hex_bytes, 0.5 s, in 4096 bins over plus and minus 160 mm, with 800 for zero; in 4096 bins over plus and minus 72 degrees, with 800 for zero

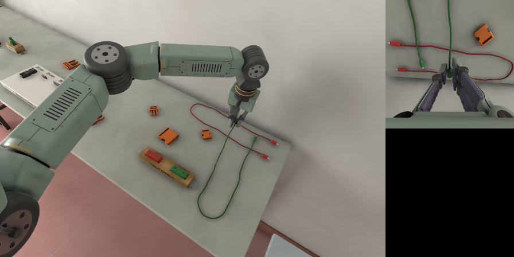R 192 557 528, 4 100 7, -88 0 48, 11. Base. Camera 627, 5 75 66, 100 -7 0

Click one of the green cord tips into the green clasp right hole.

9EA92D3B081798A654FF0800800800
